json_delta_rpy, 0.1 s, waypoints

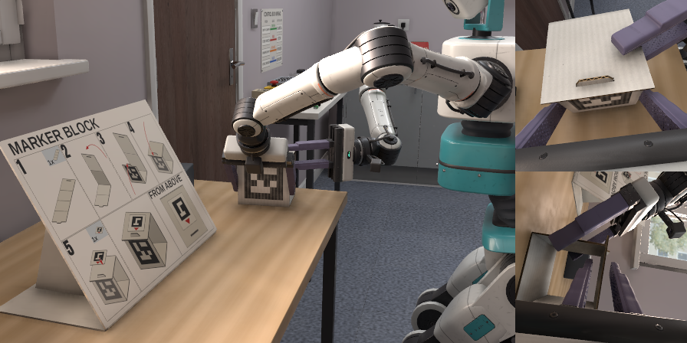R 463 243 910, 80 60 -1, -1 3 100, 30. L 496 282 845, 15 -65 -74, -98 -21 -1, 119. Base. Camera -16 1528 1244, 38 -89 -26, -92 -39 0

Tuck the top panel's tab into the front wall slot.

{"right": {"position": {"x": 0.7, "y": 0.3, "z": -0.1}, "rotation": {"roll": 0.1, "pitch": 0.3, "yaw": -0.1}}, "left": {"position": {"x": 0.3, "y": -0.2, "z": 0.0}, "rotation": {"roll": 0.5, "pitch": -0.2, "yaw": 0.0}, "grip": 1.00}}
